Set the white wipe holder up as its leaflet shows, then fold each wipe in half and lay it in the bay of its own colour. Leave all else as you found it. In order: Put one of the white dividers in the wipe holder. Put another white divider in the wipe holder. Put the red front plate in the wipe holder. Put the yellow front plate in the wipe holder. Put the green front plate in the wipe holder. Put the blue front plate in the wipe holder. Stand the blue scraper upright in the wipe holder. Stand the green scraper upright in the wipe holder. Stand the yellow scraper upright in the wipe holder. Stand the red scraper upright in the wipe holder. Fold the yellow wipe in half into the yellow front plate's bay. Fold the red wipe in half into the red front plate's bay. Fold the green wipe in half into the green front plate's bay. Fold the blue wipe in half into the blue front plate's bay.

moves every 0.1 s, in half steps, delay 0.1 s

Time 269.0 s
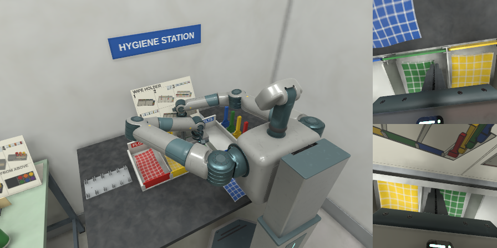C537 R484743530500600500590500544003e569662525 L507743484500600500411500455002e435652447

L500500498
hold
hold
hold
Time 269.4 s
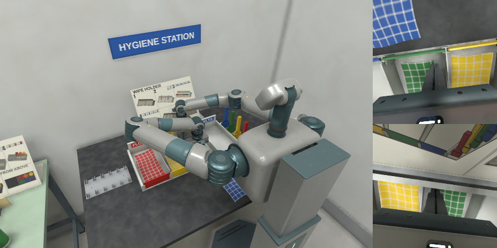C537 R484744530500600500590500544003e568663525 L507744484500600500411500455002e435652446

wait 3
R504496500 L504498500
hold
hold
R504498500500500500511 L504498500500500500511
hold
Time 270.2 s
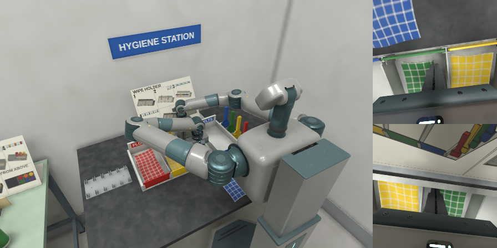C537 R484743530500600500590500544005e568663525 L507744484500600500411500455002e435652446

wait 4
R502496498 L502496500
R502492498 L502492498
R502486498 L500488498
R502480498 L500482498
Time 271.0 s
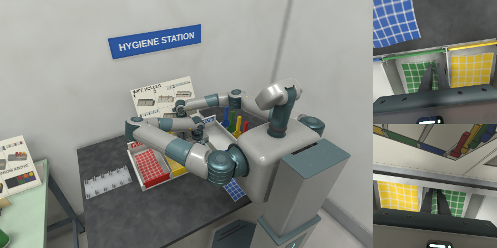C537 R484743530500600500590500544014e568662525 L507743484500600500411500455013e435652446

R500476498 L500476498
R500466496 L500466498
R500454496 L500454498
R502440498 L500440498
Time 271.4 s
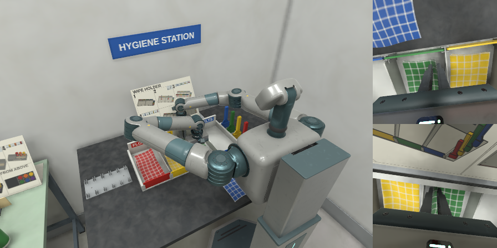C537 R484740530500600500590500544014e568661525 L506740484500600500411500455013e435650446

R502428498 L502428498e500452490
R504424498 L504426498e502446490
R504426498 L504426498e502450490
R504440500 L502442498
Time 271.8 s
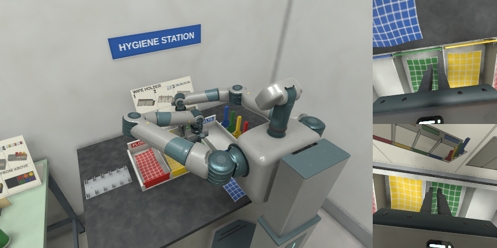C537 R483730530500600500590500544014e568655525 L506730484500600500411500455013e434643444

R502460500 L502460498
R502478500 L502478500
hold
hold
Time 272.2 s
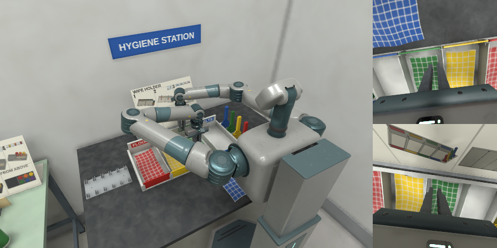C537 R483723530500600500590500544014e569650525 L506723484500600500410500455013e435638442

hold
hold
B497499500
B490495500
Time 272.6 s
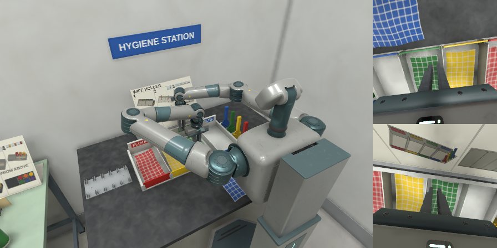C537 R483722530500600500590500544014e569650525 L506722484500600500411500455013e435638443

B479490500
B469485500
R510492494 B460481500
L506496496 B452477501
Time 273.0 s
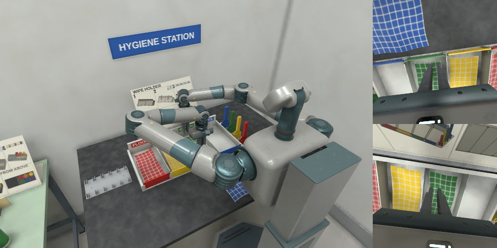C537 R492722523500600500590500544014e576650520 L515722477500600500411500455013e441637437

B446474501
B442472501
B440471500
B439471500
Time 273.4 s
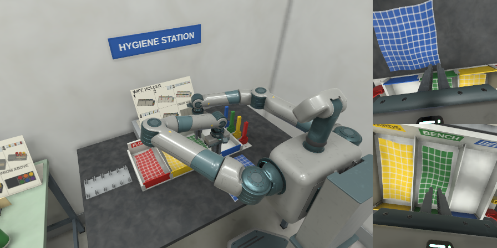C537 R512722506500600500590500544014e594650504 L535722460500600500411500455013e460638421

B441471501
B444473501
B449475501
B456479500
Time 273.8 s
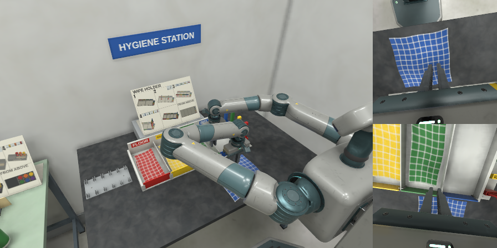C537 R533722489500600500590500545014e616650487 L556722443500600500411500455013e482638404

B464483500
B473487500
B483492500
hold
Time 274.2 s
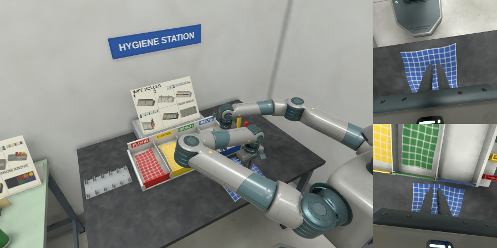C537 R545722479500600500589500545014e629650475 L568722433500600500411500455013e496638393

hold
B500500500
R504500498 L504500498
R510498494500500502508 L510500494500500500508
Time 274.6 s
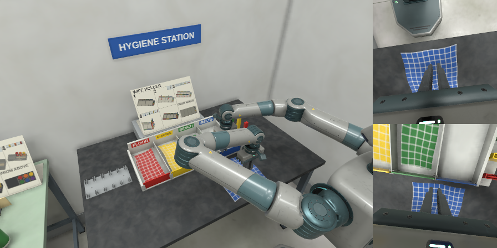C537 R545723479501600500590500545014e631650474 L568723433500600500411500455013e497638391

R514510496 L514512496
R514528498500500500518 L514528496500500500510
R518544498 L518542496
R522552495500500500509 L522550495500500500509
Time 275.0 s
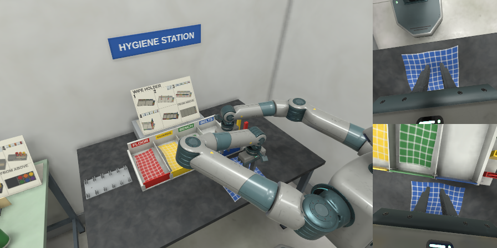C537 R547725479500600500590500545032e632651475 L570725432500600500411500455031e498639392

R526554493 L526554493
R526554491500500500507 L526556493500500500507
R526552493 L524552493
R522546493 L522546493
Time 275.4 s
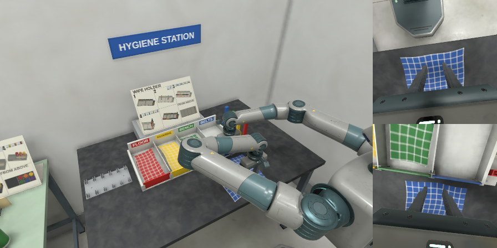C537 R551734478500600500589500545048e635656477 L574734432500600499411500455047e499645396

R516532496 L516532496e506520514
R510518496 L512518498
hold
hold
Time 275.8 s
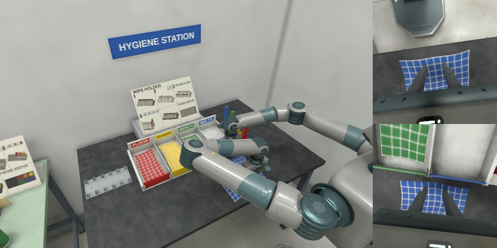C537 R553740477500600500590500545048e637659479 L576739431500600500411500455047e501649399

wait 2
R504500500 L502500498
R504504500 L502502498
R504514498500498502500 L502508498
R504522498 L504516498502502502500
